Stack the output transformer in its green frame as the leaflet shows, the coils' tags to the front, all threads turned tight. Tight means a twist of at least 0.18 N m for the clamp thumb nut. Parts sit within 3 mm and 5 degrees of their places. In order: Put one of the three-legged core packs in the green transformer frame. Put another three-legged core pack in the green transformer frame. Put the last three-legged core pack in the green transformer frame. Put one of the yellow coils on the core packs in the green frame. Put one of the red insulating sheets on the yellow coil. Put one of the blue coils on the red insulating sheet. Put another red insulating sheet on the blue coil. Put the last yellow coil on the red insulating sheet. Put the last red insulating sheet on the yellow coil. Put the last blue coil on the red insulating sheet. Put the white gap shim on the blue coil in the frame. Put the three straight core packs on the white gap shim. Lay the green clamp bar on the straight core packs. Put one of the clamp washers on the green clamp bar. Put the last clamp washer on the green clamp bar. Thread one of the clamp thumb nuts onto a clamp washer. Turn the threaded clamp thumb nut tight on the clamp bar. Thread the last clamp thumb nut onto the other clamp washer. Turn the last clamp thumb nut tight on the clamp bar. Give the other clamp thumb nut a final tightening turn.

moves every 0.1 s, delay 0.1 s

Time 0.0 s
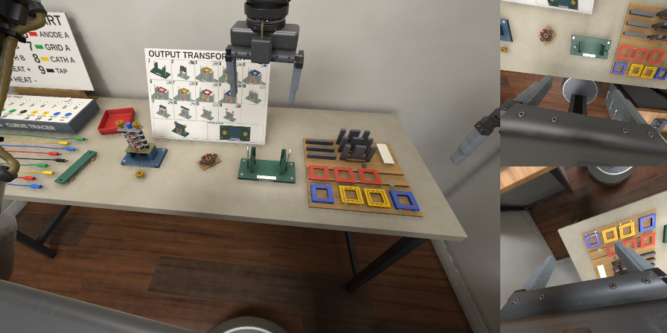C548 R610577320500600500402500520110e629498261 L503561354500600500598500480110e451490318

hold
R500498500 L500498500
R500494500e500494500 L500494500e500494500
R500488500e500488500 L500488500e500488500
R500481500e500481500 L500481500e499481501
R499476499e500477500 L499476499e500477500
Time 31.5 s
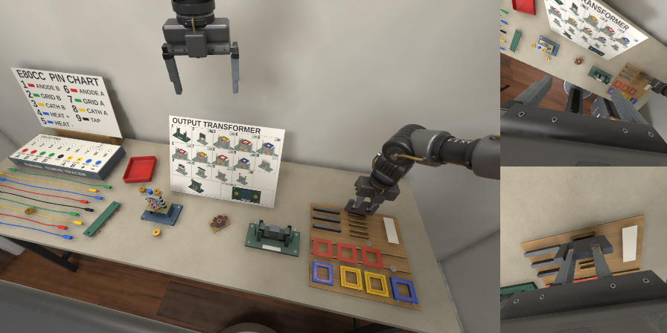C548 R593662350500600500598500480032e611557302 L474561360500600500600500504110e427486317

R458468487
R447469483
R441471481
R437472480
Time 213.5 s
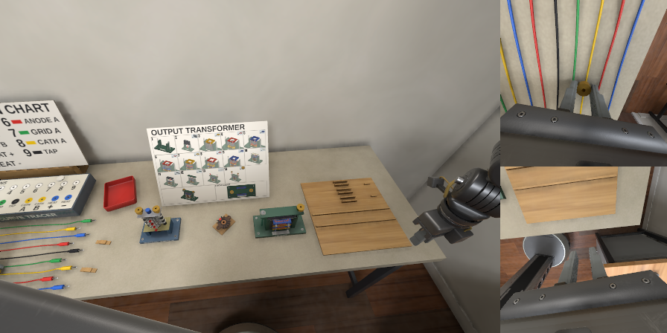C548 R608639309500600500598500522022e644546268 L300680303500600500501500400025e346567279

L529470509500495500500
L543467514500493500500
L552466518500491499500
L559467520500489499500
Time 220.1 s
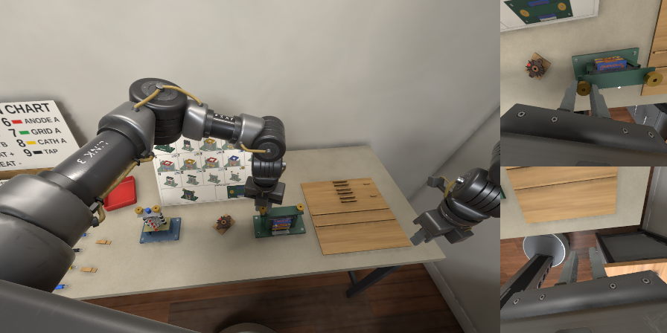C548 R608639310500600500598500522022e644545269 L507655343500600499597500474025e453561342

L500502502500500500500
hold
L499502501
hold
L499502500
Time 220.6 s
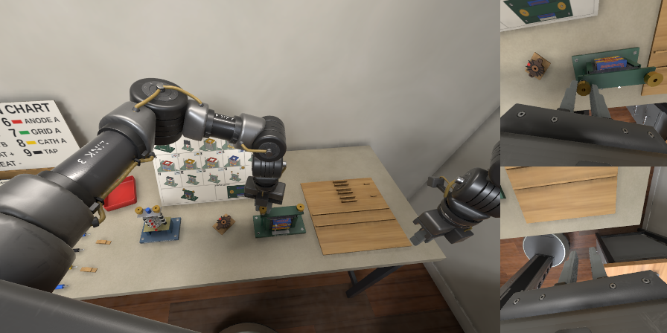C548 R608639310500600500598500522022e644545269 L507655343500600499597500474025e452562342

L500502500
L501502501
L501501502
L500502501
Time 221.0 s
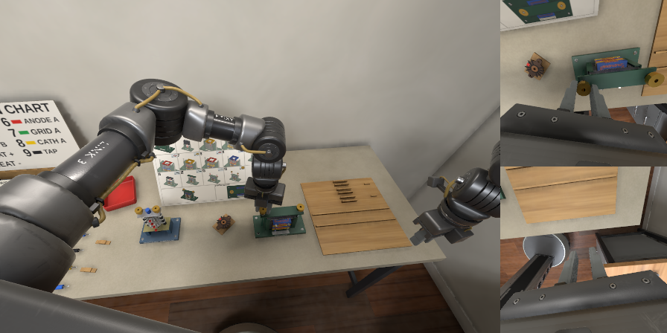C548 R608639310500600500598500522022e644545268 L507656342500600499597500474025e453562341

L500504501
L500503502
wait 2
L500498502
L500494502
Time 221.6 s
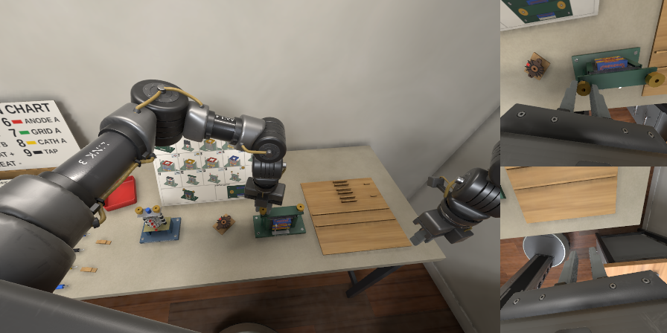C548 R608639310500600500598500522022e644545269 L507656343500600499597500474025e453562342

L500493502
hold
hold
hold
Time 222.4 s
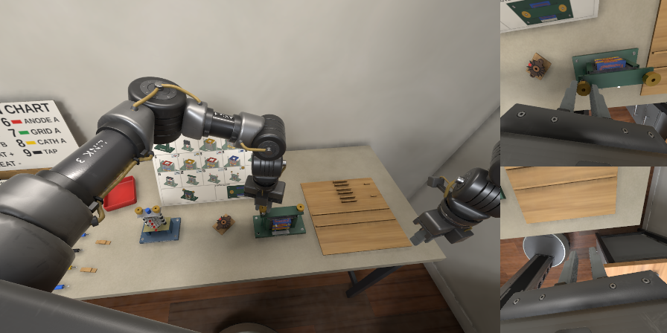C548 R608639309500600500598500522022e644545268 L507655343500600499597500474025e452561341

L500503500
L500503500
hold
hold
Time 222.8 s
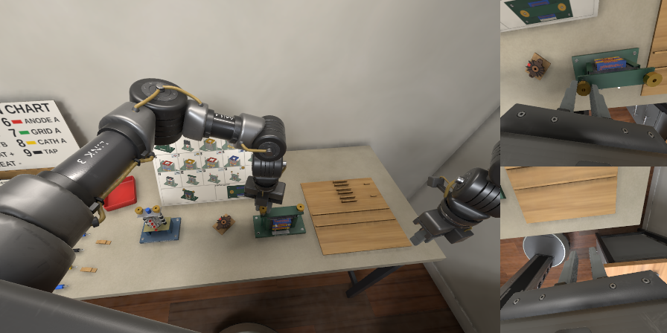C548 R608639310500600500598500522022e644545269 L507655343500600499597500474025e453562341

L500502502
L499502502500500500500
L498502501
hold
L499502500
L500502500
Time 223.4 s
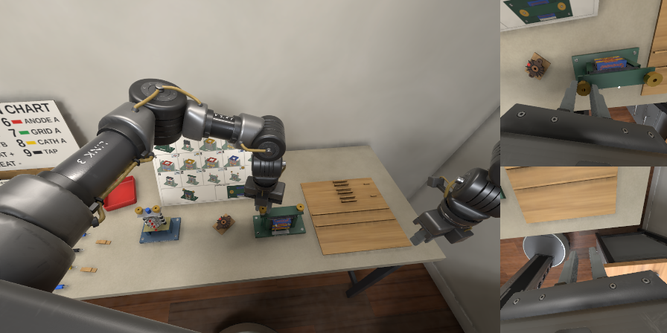C548 R608639310500600500598500522022e644545269 L507655343500600498597500474025e452562341

L501502501
L501502501
L500503501
L499504501
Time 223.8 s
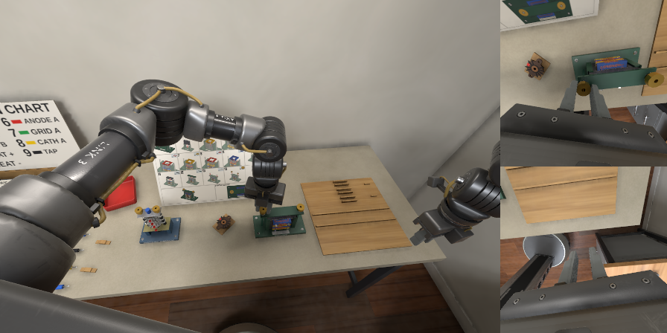C548 R608639310500600500598500522022e644545268 L507656342499600498597500474025e453562341

hold
hold
hold
L499498502
L499494502
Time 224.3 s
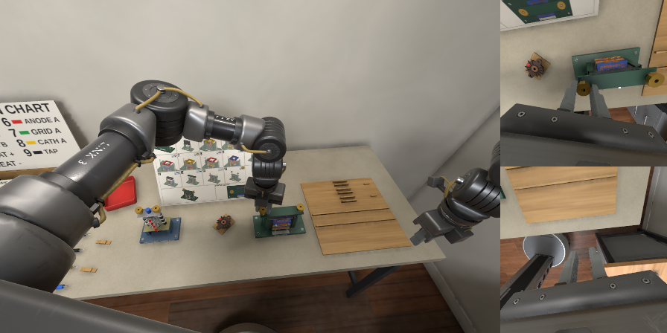C548 R608639310500600500598500522022e644545269 L507656343500600499597500474025e453562341

L499493502e500492501
hold
hold
hold
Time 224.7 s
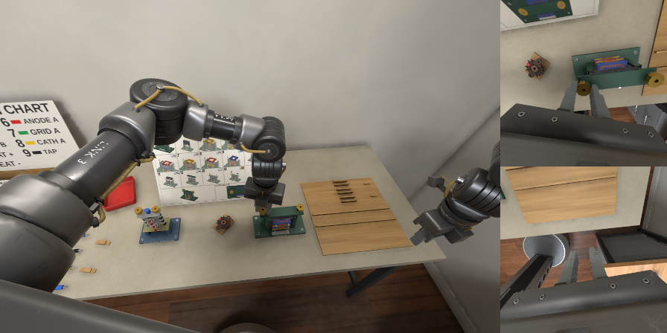C548 R608639310500600500598500522022e644545268 L507655342500600498597500474025e452561341

L500499500
L501501500
L501502500
L501503499
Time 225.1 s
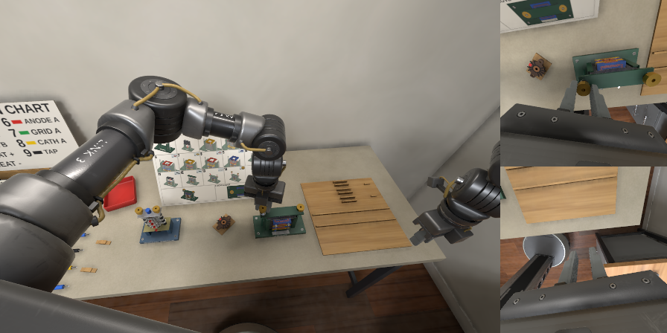C548 R608640309500600500598500522022e644545268 L507655343500600499597500474025e453561341

L500503500
L500504500
L501504500
hold
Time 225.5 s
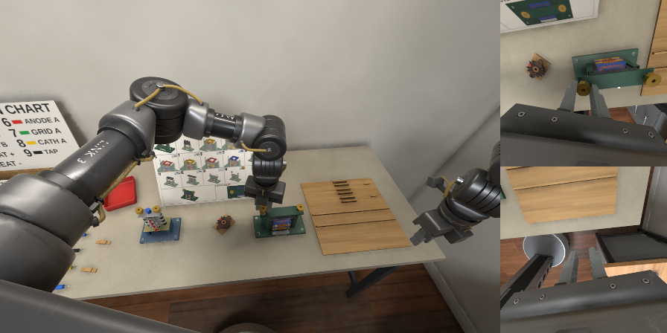C548 R608639310500600500598500522022e644545269 L508655343500600499597500474025e453561342

L500504501
L499504500
hold
L499504499
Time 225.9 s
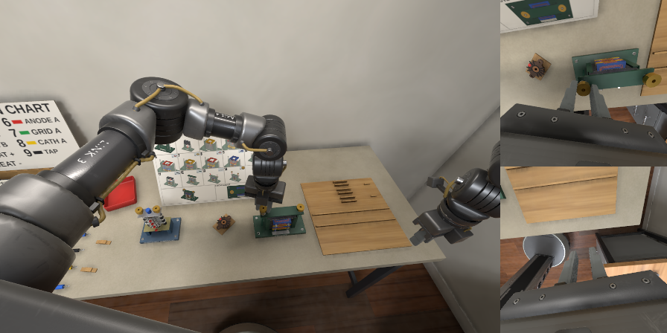C548 R608639310500600500598500522022e644545269 L507655343500600499597500474025e453561342

hold
L500504499
L501504499
L501505499
L500507499
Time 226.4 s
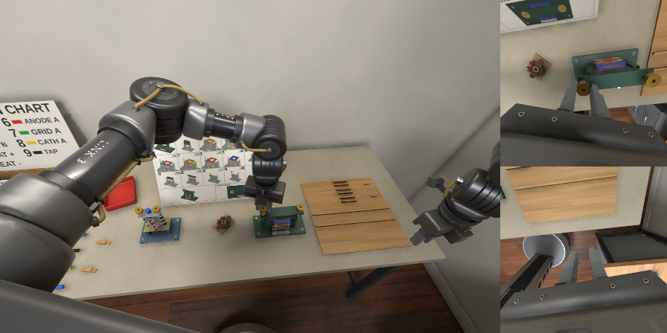C548 R608639310500600500598500522022e644545269 L508655343499600499597500474025e453561341

L500508499
L500508499
hold
hold
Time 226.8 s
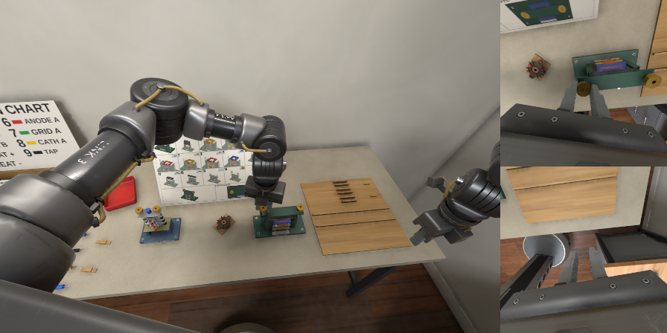C548 R608639310500600500598500522022e644545269 L508656343500600499597500474025e453561341

L499502499
L499497499
L499496499
hold
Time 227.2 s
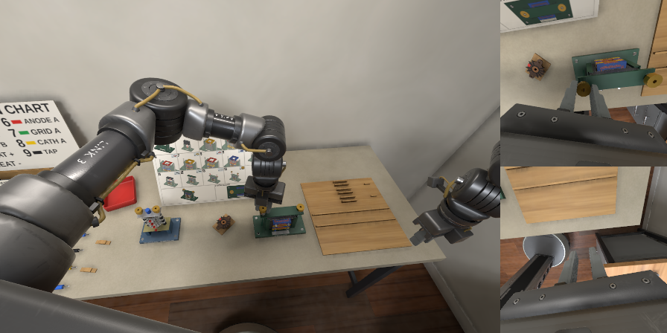C548 R608639309500600500598500522022e644545268 L507655343500600499597500474025e452561341

hold
L500499500
hold
L501500500501500500500
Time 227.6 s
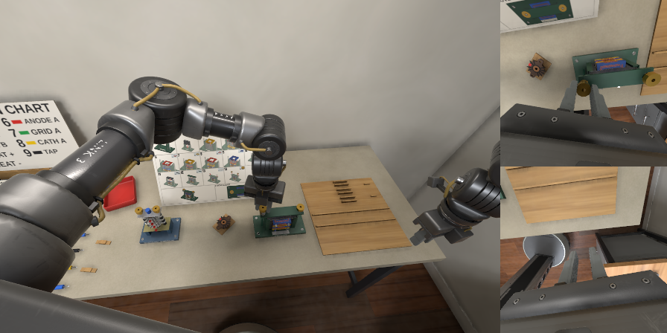C548 R608639310500600500598500522022e644545268 L507655343500600499597500474025e452561341

L500500499503500500500
L500500498503500499500
L500501499
L500503500501500500500
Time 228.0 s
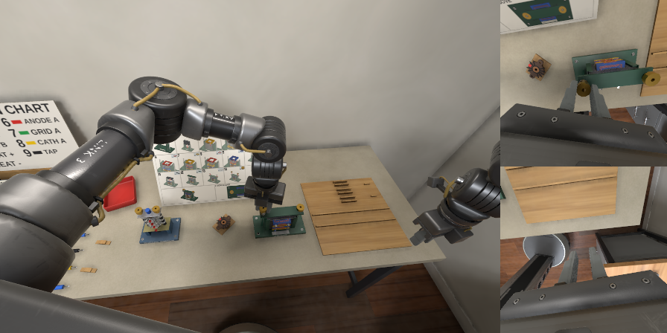C548 R608639310500600500598500522022e644545268 L507655343501600502597500474025e452561341

L500504500
L500504500
L501502500
hold
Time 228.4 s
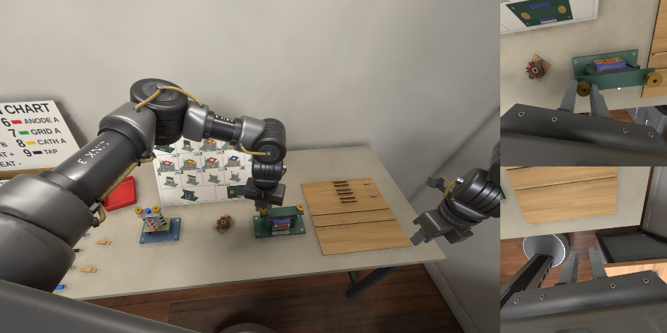C548 R608639310500600500598500522022e644545268 L507656343500600502597501474025e453562341

L500499501
L499499501
L498500500
L499500499
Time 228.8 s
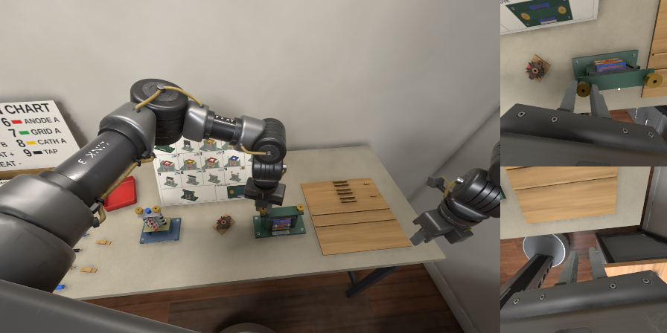C548 R608639310500600500598500522022e644545268 L507656343500600502597501474025e452562341

L500500498
hold
L501500500
L501501500
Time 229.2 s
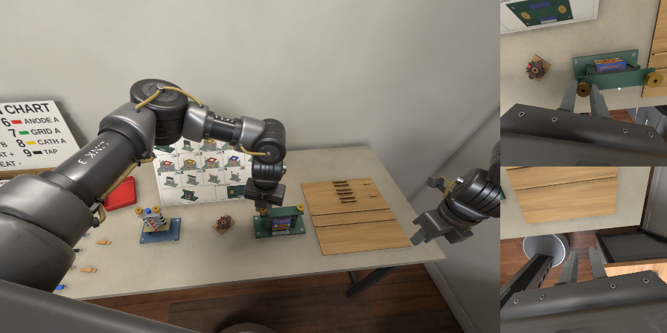C548 R608639310500600500598500522022e644545268 L508656342500600502597501474024e453562341

L500503500
L499504500
hold
hold
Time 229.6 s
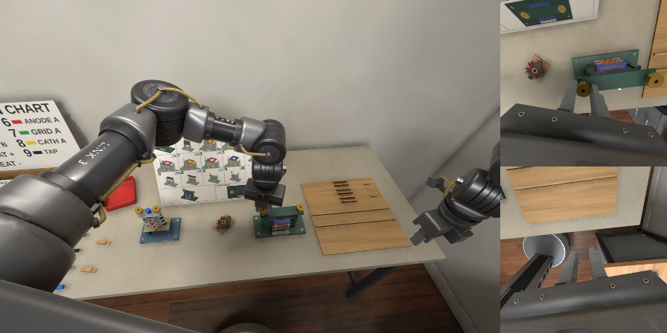C548 R608639310500600500598500522022e644545269 L508657343500600502597501474025e453562341

hold
L500497500
L500493500
L500492500
hold
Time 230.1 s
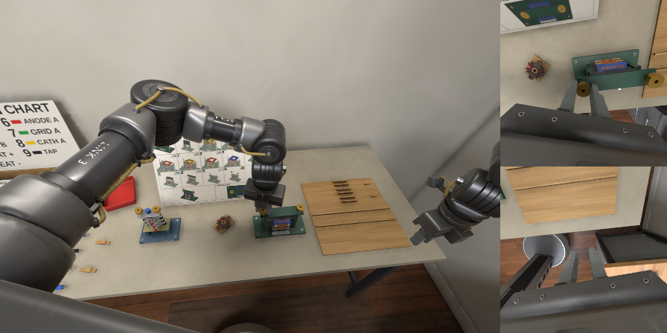C548 R607639309500600500598500522022e644545268 L507656342500600502597501474025e452562340

hold
hold
hold
L500503501
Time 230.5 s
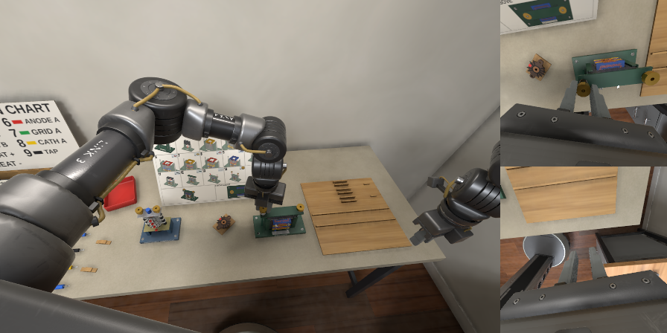C548 R608639310500600500598500522022e644545269 L508655343500600502597501474025e452561342

L500505500
L499506499
L499505499
hold
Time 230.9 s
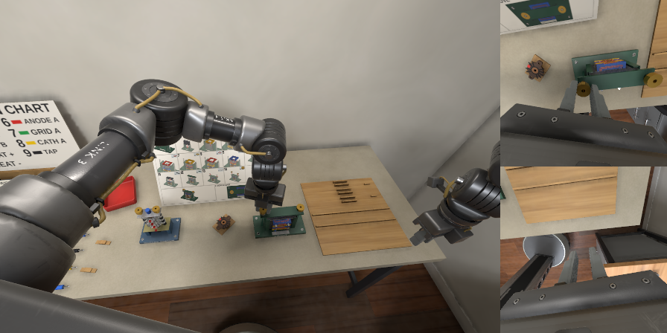C548 R608639310500600500598500522022e644545268 L507656343500600502597501474025e453562341

L500502500
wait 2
L500501500500525500500e502492500
Re501502499 L501501499500550500500
L501501499500566500500
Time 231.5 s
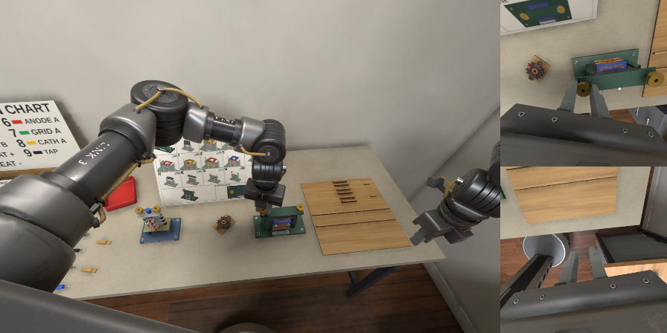C548 R608640310500600500598500522022e644546269 L508657343501600502590500457025e453561341

L501501499500568500500e504483500
L500501499499568500500
L500501499500568500500
L500501499500568500500e509484498
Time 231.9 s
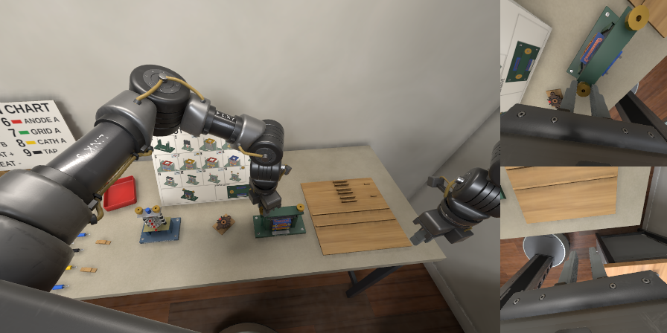C548 R608639310500600500598500522022e644546268 L508656342502600501524500403025e455554341

L500501499500568500500
L499501499500568500500
L499501499500569500500
L499501499500568500500e507492498
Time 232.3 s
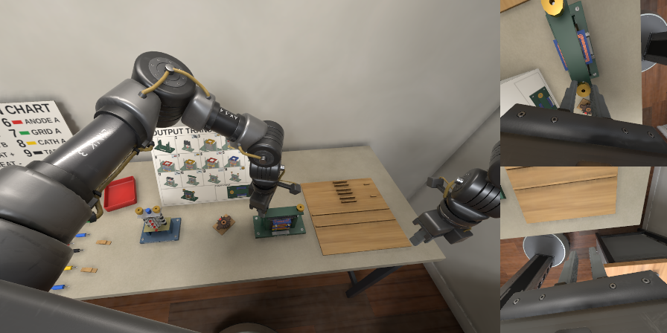C548 R608640310500600500598500522022e644546269 L508657342502600498438500421024e459548340

L499501499500567500500e504498499
L499501499500568500500e501504500
L499501500500568500500e502501500
L499501500500568500500e502501500
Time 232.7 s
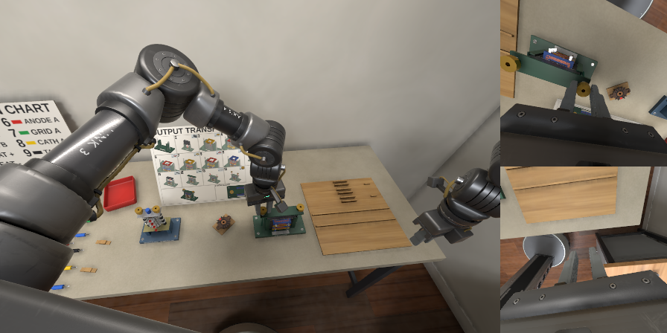C548 R608639310500600500598500522022e644546268 L507657341500600498400500498024e460548340

L499501500500568500500e504499499
L499501501500569499500e503498499
L499501501500568499500e502501499
L499501501500568500500e499503501
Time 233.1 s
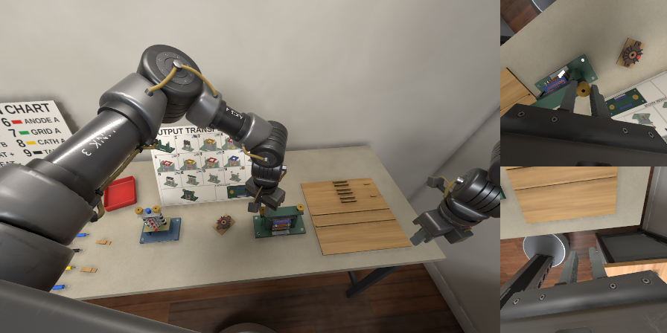C548 R608640310500600500598500522022e644546268 L507657342498600498437500577025e461547340

L499501501500567500500
L500501501500568500500e501499500
L500501501500568500500e498502501
L500501501500569500500e497503501
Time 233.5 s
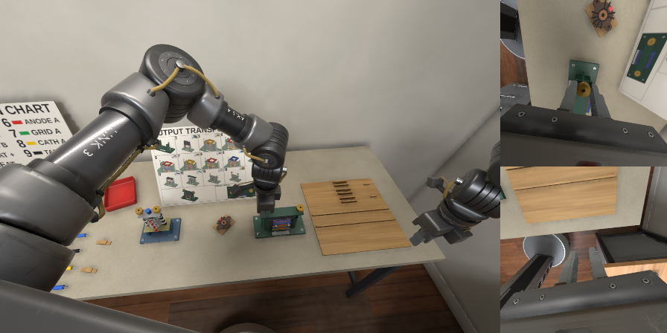C548 R608640310500600500598500522022e644546268 L507657342498600501521500598024e461548340

L501501501500568500500e500501500
L501501501500567500500
L501501500500563500500
L501501500500543500500
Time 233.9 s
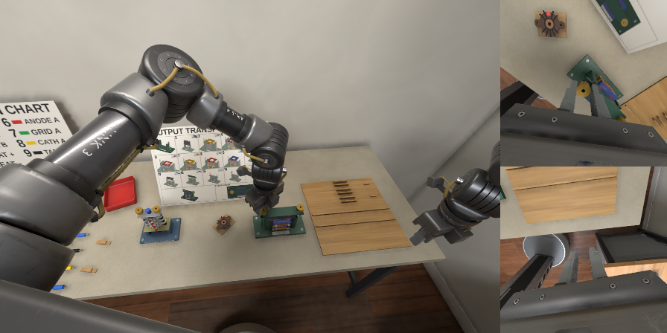C548 R608640310500600500598500522022e644546268 L507657343499600502589500545024e462546339

L500501500
hold
hold
L500501500500500500510
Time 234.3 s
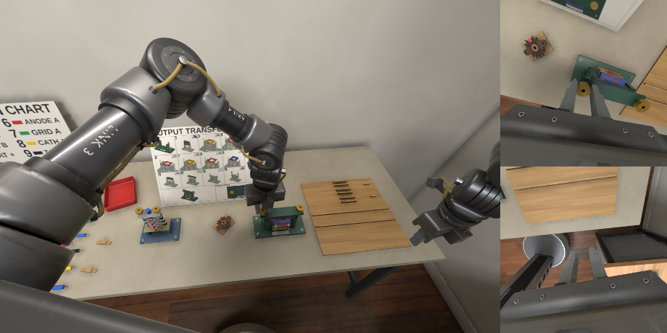C548 R608640310500600500598500522022e644546268 L507657343499600502598500519024e463545339

L500501500500500500508
hold
hold
L500500500499495500500
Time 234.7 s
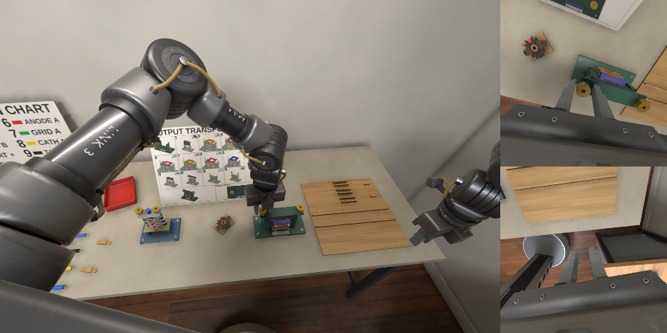C548 R608640310500600500598500522022e644546268 L507658343499600502598500519032e463545339

L500500499498475499500
L500500498498453499500
L500500498499439499500
L500500499499436500500
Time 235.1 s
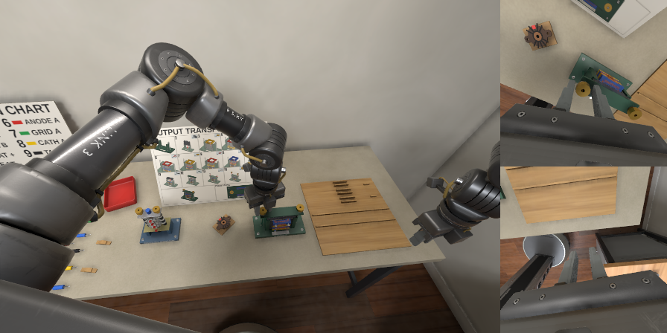C548 R608640310500600500598500522022e644546268 L507658342500600500583500555032e460549340

L499500500500435500500
L500500500500435500500
L500500500500435500500
L500500500500435500500
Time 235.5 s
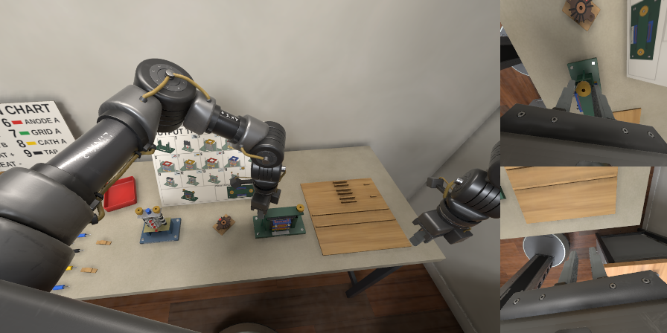C548 R608640310500600500598500522022e644546268 L507658342500600500513500599032e456556341

L499501500500435500500
L500500500500435500500
L500500500500435501500
L500500500500435501500e496514499
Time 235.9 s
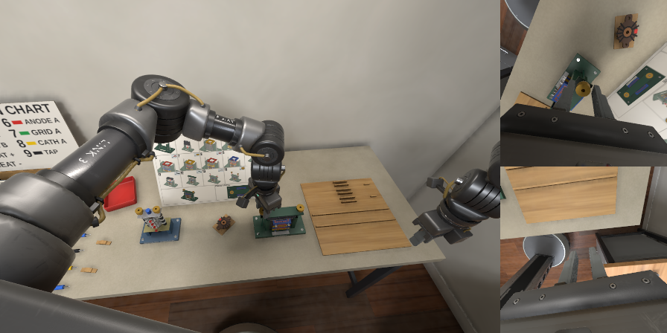C548 R608640310500600500598500522022e644546268 L507658342500600500433501574032e453562341

L500500500500435500500e498506500
L500500500500435500500e499502500
L500500500500435500500e501497500
L500500499500435501500e502499500
